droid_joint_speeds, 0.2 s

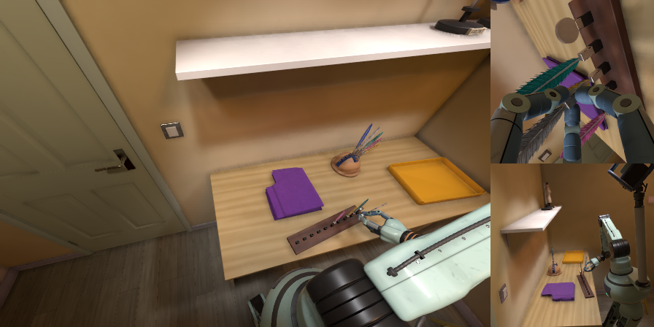R joints 94 62 111 -101 -65 -115, 148 -413 106, 85 6 -53, -34 83 -45, 9, tips 0 -13 146, 10 6 146, -12 7 146. Torso joints 304. Base. Camera 42 179 834, 60 -26 -76, -40 -92 0

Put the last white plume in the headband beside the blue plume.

[-0.05, -0.01, -0.53, -0.04, -0.01, 0.47, 1.00, 0.000, 0.000, 0.000, 0.005, 0.005, 0.005, 0.000, 0.000, 0.000, 0.000, 0.000, 0.000, 0.00]
